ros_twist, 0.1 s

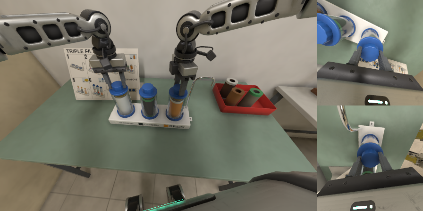R 438 -172 214, 0 -1 -100, -100 -2 0, 46. L 512 79 215, 0 0 -100, 12 99 0, 46. Base. Head -12 48. Camera 117 -17 491, 66 -14 -74, -21 -98 0

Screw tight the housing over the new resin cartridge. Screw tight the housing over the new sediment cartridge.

right_twist: {linear: {x: -0.003, y: 0.006, z: 0.000}, angular: {x: 0.00, y: 0.00, z: 0.20}}
right_gripper: {position: 0.036}
left_twist: {linear: {x: 0.000, y: 0.000, z: 0.000}, angular: {x: 0.00, y: 0.00, z: 0.19}}
left_gripper: {position: 0.036}
cmd_vel: {linear: {x: 0.000, y: 0.000}, angular: {z: 0.00}}
head: {pan: 0.00, tilt: 0.00}
